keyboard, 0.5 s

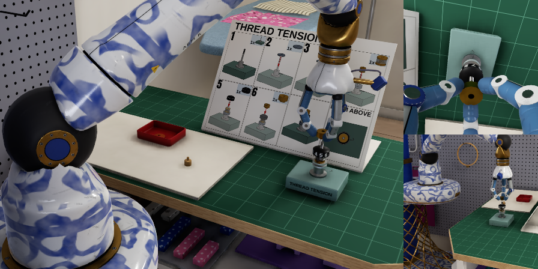R 258 421 932, 0 100 0, -76 0 -65, 20, tips 0 -17 146, 16 9 146, -16 9 147. Base. Camera 551, 1 42 91, 100 -2 0

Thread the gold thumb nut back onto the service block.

> f9 x15
